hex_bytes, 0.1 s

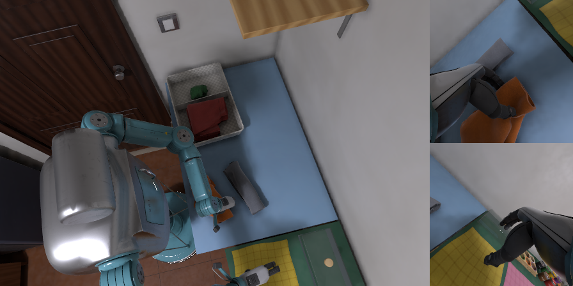R 94 1056 -81, 26 96 9, 91 -28 30, 80, tips 15 -1 124, 21 94 126, 4 94 125. L -49 1203 154, -21 97 -13, -82 -24 -51, 59, tips 15 -8 124, 21 -82 126, 4 -82 126. Base. Camera 2044, -7 93 37, 100 7 0

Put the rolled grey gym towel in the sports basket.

8008008008008008002958008008008008008008008008007FD8027FB8008008005EF800800800800800800800800800800800800
